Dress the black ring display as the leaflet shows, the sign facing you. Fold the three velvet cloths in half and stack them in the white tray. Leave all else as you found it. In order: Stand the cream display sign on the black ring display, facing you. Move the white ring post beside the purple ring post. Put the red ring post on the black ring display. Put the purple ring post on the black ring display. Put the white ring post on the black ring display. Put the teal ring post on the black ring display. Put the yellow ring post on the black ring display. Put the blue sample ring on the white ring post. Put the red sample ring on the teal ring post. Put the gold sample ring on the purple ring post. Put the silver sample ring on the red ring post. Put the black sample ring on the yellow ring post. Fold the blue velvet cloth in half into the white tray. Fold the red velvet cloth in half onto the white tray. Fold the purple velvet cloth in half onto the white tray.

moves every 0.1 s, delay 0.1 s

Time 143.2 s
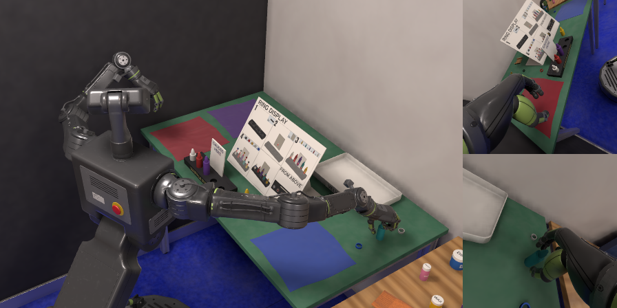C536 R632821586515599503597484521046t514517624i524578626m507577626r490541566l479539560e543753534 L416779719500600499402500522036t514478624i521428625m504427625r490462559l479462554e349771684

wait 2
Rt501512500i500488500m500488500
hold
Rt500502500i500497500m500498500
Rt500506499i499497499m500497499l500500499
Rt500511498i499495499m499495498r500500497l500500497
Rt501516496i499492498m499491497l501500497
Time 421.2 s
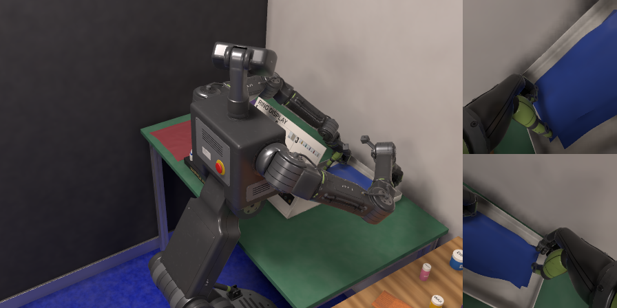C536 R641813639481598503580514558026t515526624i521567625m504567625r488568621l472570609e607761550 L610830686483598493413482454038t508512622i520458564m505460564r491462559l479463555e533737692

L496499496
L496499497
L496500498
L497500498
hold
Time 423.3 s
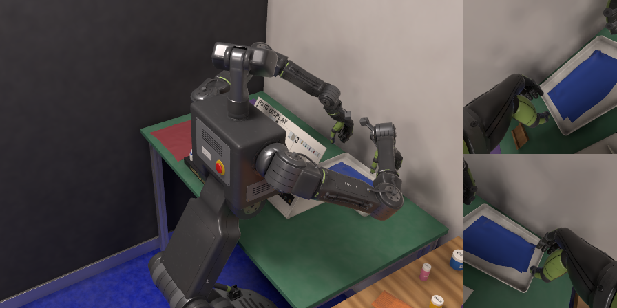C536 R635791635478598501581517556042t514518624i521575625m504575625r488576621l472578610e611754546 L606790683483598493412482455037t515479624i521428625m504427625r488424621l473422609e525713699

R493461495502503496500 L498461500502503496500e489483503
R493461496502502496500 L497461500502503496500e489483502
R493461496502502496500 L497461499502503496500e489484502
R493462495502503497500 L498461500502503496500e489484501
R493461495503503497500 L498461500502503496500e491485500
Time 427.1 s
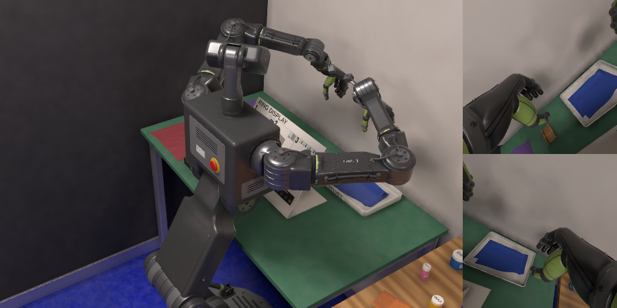C536 R619747638492599512586501551042t514518624i521575625m504575625r488576621l472578610e611717544 L593745690499600502407499462042t515482624i521425625m504424625r488424621l473422609e499692704

B465540535
B461544539
B457547542
B455550544
B454551546
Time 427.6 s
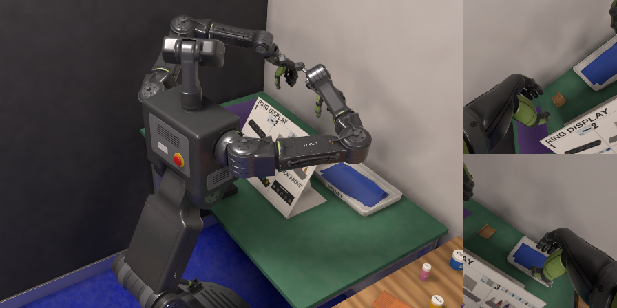C536 R579746662491599511578500562042t514518624i521575625m504575625r488576621l472578610e587717566 L547745709499600501414500449042t515482624i521425625m504424625r488424621l473422609e455692710

B453552547
L498499500 B454550545
B456549543
B459546541
B463542538
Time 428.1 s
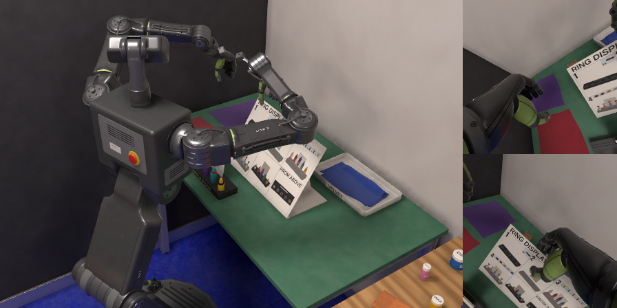C536 R529746682490599509567500575042t514518624i521575625m504575625r488576621l472578610e553717589 L489745724499600501423500436042t515482624i521425625m504424625r488424621l473422609e399692709

B467537533
B472531527
B478525522
B485517516
B492510509
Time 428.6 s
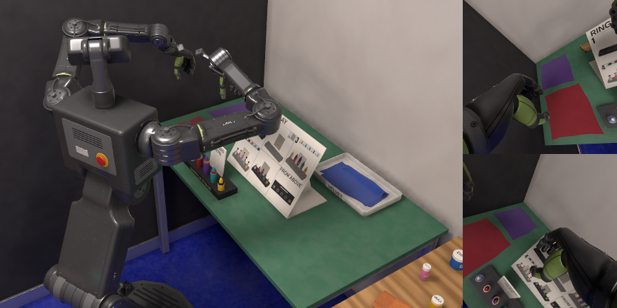C536 R496746691489599508558500581042t515518624i521575625m504575625r488576621l472578610e528717602 L451744728499600501431500428042t515482624i521425625m504424625r488424621l473422609e361692703

hold
hold
hold
hold
hold
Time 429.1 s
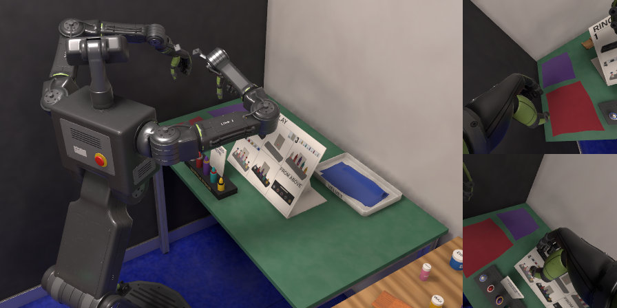C536 R495747692488599508558501582042t514518624i521575625m504575625r488576621l472578610e525717604 L450745728499600501431500427042t515482624i521425625m504424625r488424621l473422609e356692702

hold
hold
hold
hold
hold
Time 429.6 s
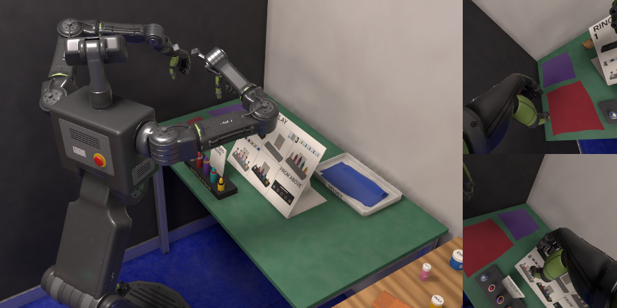C536 R494746691488599508558500582042t514518624i521575625m504575625r488576621l472578610e525717604 L449745728499600501432500427042t515482624i521425625m504424625r488424621l473422609e356692702

R497503502500501500500t501498500i500502500m500502500r500502500l500502500 L500503503500501500500t500502500i500498500m500498500r500498500l500498500
R494510506500503500500 L500510508501502500500
R491520511500505499500 L501520514501504500500
R489527514500507499500 L503528518501505500500
R488530516500507499500 L503531520501506500500
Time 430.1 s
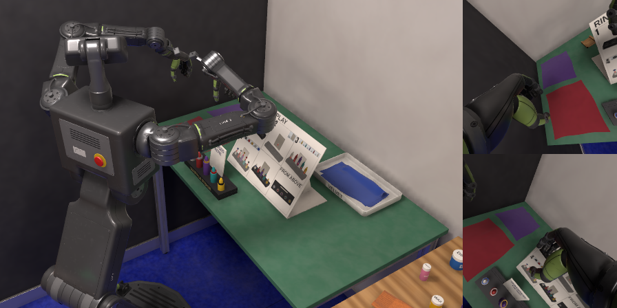C536 R491752695489599508562500579046t515516624i521577625m504577625r487577621l472580610e523719607 L450751733499600502428500430046t515483624i521423625m504422625r488423621l473420609e357695703

R488530516501507499500 L503530520501506500500
R488530514501507499500 L503529519501505500500e509518505
R488530514500507500500 L504529518501505500500e511518504
R488530514500507500500 L504529518502506500500e511521504
R488530515501507499500 L503530519502506500500e511523504
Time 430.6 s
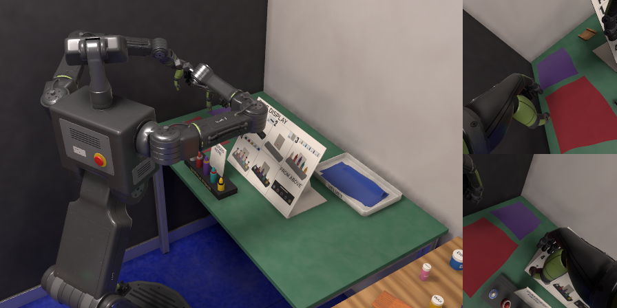C536 R485769704491599509572500570046t515516624i521577625m504577625r487577621l472580610e517726618 L452768744498600503422501438046t515483624i521423625m504422625r488423621l473420609e361706706

R488530514501507499500 L502530518501505500500e511523503
R489530512500506499500 L500530516501505500500e510523502
R489532509500504499500 L495532512e505523502
R489533508500503499500 L491533509501502499500e502522502
R489533507500503499500 L489533507500502499500
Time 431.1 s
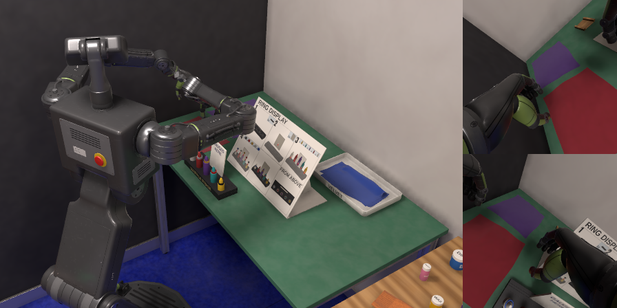C536 R480787711494599510578498562046t515516624i521577625m504577625r487577621l472580610e508734627 L452785753498600505417501445046t515483624i521423625m504422625r488423621l473420609e365717707

R489533506499503499500 L489533507500502500500
R490533505 L488533507500502500500
R490533506500502500500 L489533506
R490533506500503500500 L489533506500501499500
R490531505500503499500 L489532505500502499500
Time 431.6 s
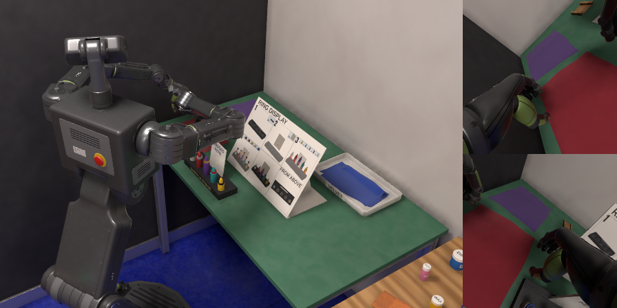C536 R474806715496600509581498558046t515516624i521577625m504577625r487577621l472580610e500744632 L446804758499600504415501447046t515483624i521423625m504422625r488423621l473420609e364729707

R492528504500502499500 L490529505
R493525503 L493525504501501500500
R497520501500501500500 L496519502
R499515500 L498515501e509511496
R500513499 L499513500
